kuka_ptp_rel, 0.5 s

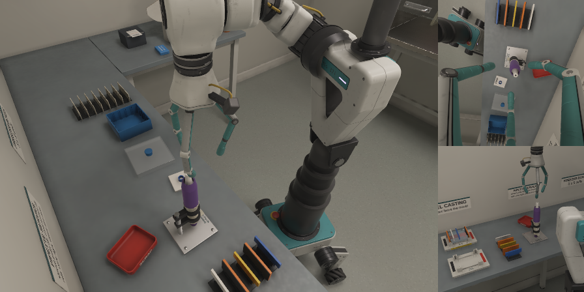R joints 128 8 -91 98 123 -89 89, 464 131 314, 0 0 -100, 100 1 0, 78, tips 0 -44 200, 40 23 200, -40 23 200. Torso joints 293. Camera 529 512 732, -19 -68 -71, -96 26 1

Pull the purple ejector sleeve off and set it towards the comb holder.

PTP_REL {A1 3.53, A2 -0.09, A3 -7.83, A4 -0.22, A5 2.42, A6 5.80, A7 30.15}
GRIP(48.2)
SET_thumb({thumb_x 0.0, thumb_y 12.2, thumb_z -1.9})
SET_index({index_x -13.1, index_y -7.4, index_z -1.9})
SET_middle({middle_x 13.1, middle_y -7.4, middle_z -1.9})
